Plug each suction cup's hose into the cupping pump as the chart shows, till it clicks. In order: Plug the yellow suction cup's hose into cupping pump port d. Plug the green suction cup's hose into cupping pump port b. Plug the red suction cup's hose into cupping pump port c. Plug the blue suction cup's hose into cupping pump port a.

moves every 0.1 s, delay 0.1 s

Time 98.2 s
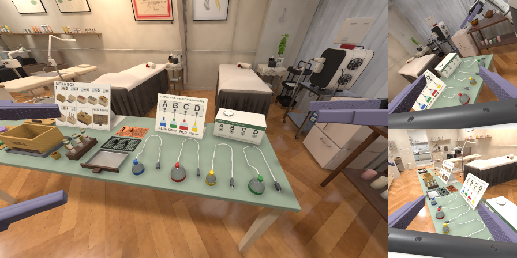C536 R571539318418528551557523579128e624585246 L454534282576528559546542421128e377582216 E485536

hold
B500500497
B500500489
B500500477
B500500465
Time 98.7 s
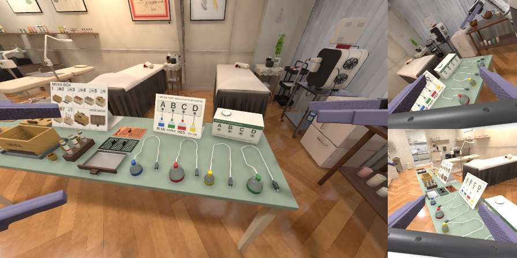C536 R571539318418528551557523579128e624585247 L454534282576527559546542421128e377582215 E485536

R501500499 L501500500 B500500455
B500500447
R501500500 B500500439
B500500433
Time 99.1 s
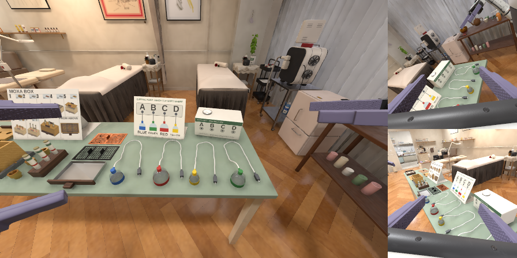C536 R572539318418528551557523579128e623585249 L454534282576528559546542421128e377581213 E485536

B500500428
L500500501 B500500425
B500500424
B500500425
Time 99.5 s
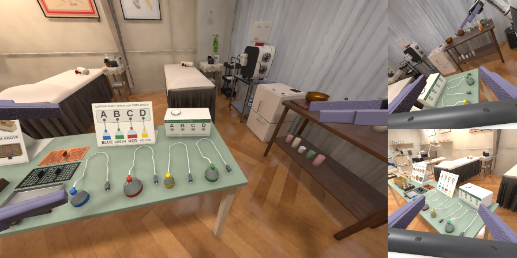C536 R572539318418528551557523579128e623585250 L454535282576528559546542421128e377581213 E485536

B500500427
B500500431
B500500437
L500500499 B500500444
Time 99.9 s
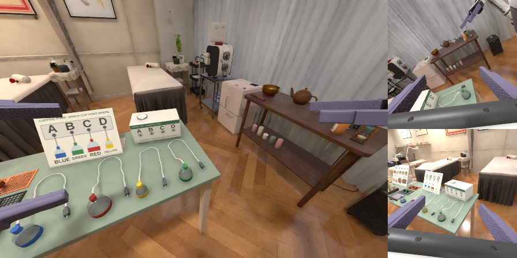C536 R572539318418527551557523579128e623585249 L454535282576528559546542421128e377581213 E485536

B500500453
B500500463
R499500500 B500500473
L499500500 B500500484
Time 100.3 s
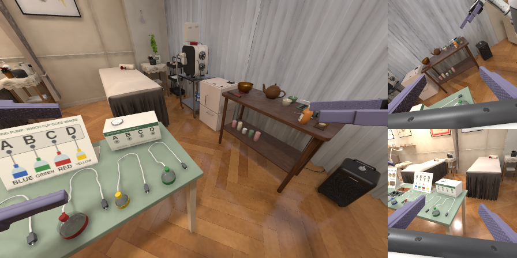C536 R572539318418528551557523579128e624585247 L454534282576528559546542421128e377581215 E485536

R499500501 B502500493
B512500491
B528500480
R500501502 B541499469
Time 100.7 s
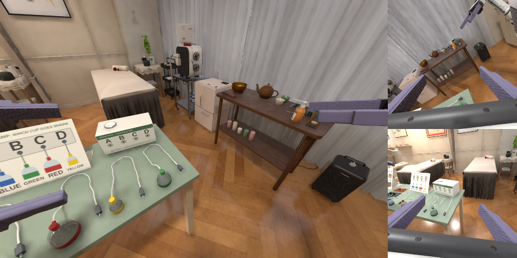C535 R571539318418527551557523579128e624585247 L454534282576527559546542422128e377582215 E485536

B547498465
B544498468
B533499476
B516500487
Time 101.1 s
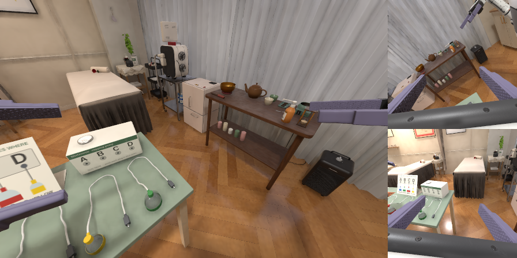C536 R571539318418528551557523579128e624585246 L454535282576528559546541421128e377581216 E485536

R500499498
hold
hold
hold
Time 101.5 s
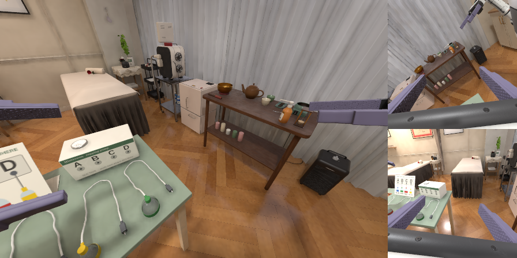C536 R571539318418528551557523579128e624585247 L454534282576527559546542421128e377581217 E485536

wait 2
E504501
E523505
E554512
E587519
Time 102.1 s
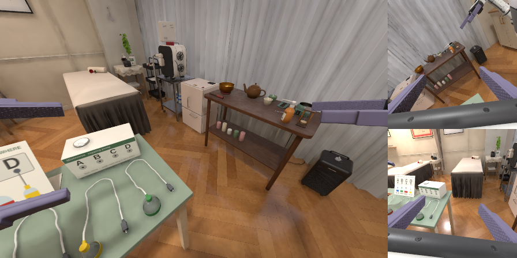C536 R574539316420528553559523577128e625585243 L455534284578528557544542420128e376581220 E487536

E610524
E615525
E602522
E573516
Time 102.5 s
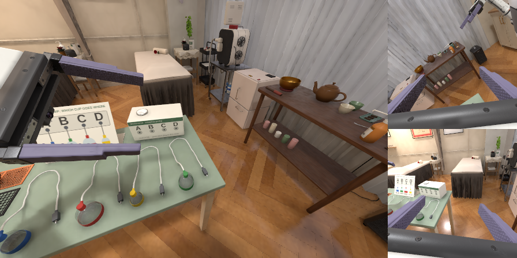C541 R604537279449528581586523546128e620583191 L483532298594528520507542409128e384579272 E511541

hold
hold
hold
hold
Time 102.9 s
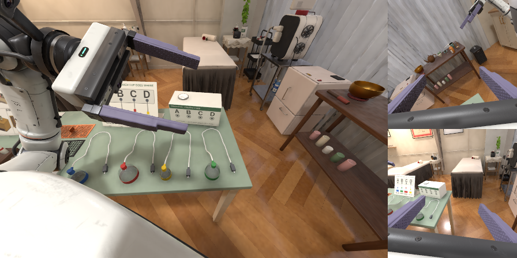C544 R613535252470528591594523524128e608582163 L500531300596528496484542410128e399578300 E526545

hold
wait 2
L494508504499504502460
L488518509498509504460
L484529512496516506460
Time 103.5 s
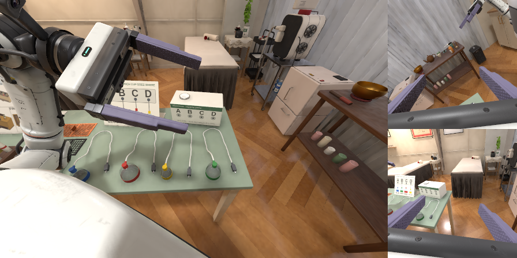C544 R613535251471528592595523523128e607582163 L500532301596529493481541411128e400579300 E526545

L483537513495522509500
L484541512496525512460
L486542511498525513460
L489544509499525514460e508482520
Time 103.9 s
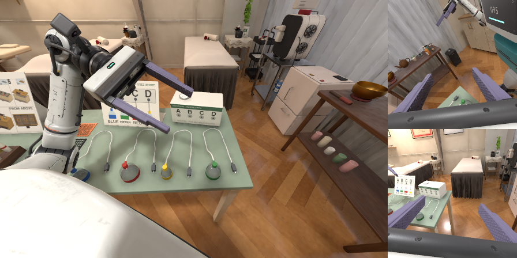C544 R614535251471528592595523523128e607582162 L493548306584538462450531419086e403581300 E526545

L491547508501525513471e505477520
L492549508502522512500e504479516
L493550507503519510500e505483513
L495543505503513507500e502487508
